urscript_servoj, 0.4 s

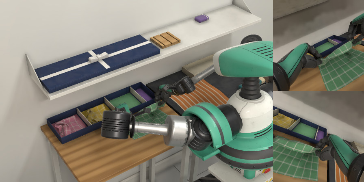R joints 105 24 -118 103 -142 55 -64, 554 19 852, 14 26 -96, 99 -11 11, 0, tips 15 43 122, 23 56 125, 5 55 124, -10 43 56, -22 42 51. L joints -56 120 29 112 -33 -21 154, 550 200 856, 30 -40 -86, -92 12 -38, 0, tips 15 -40 125, 25 -47 125, 8 -49 126, -10 -43 56, -22 -42 51. Torso joints 230. Base. Camera -701 983 2119, 67 -44 -60, -55 -83 0
servoj([1.8353, 0.4157, -2.0649, 1.7915, -2.4779, 0.9593, -1.1146]) # right
rq_move(255) # right
set_thumb([0.015, 0.043, 0.122]) # right
set_index([0.023, 0.056, 0.125]) # right
set_middle([0.005, 0.055, 0.124]) # right
set_ring([-0.010, 0.043, 0.056]) # right
set_little([-0.022, 0.042, 0.051]) # right
servoj([-0.9848, 2.0962, 0.5108, 1.9606, -0.5764, -0.3593, 2.6908]) # left
rq_move(255) # left
set_thumb([0.015, -0.040, 0.125]) # left
set_index([0.025, -0.047, 0.125]) # left
set_middle([0.008, -0.049, 0.126]) # left
set_ring([-0.010, -0.043, 0.056]) # left
set_little([-0.022, -0.042, 0.051]) # left
set_torso([0.230])
set_base([0.000, 0.000, 0.0000])

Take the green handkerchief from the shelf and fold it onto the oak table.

servoj([1.7891, 0.4344, -2.1095, 1.9538, -2.6856, 1.0987, -0.9436]) # right
set_thumb([0.016, 0.052, 0.118]) # right
set_index([0.022, 0.050, 0.122]) # right
set_middle([0.006, 0.052, 0.121]) # right
set_ring([-0.011, 0.043, 0.056]) # right
set_little([-0.022, 0.041, 0.051]) # right
servoj([-1.0677, 1.9353, 0.4741, 2.1216, -0.7398, -0.5126, 2.6231]) # left
set_thumb([0.017, -0.060, 0.117]) # left
set_index([0.021, -0.040, 0.122]) # left
set_middle([0.006, -0.039, 0.121]) # left
set_little([-0.021, -0.042, 0.051]) # left
set_torso([0.229])
set_base([0.000, 0.000, -0.0001])
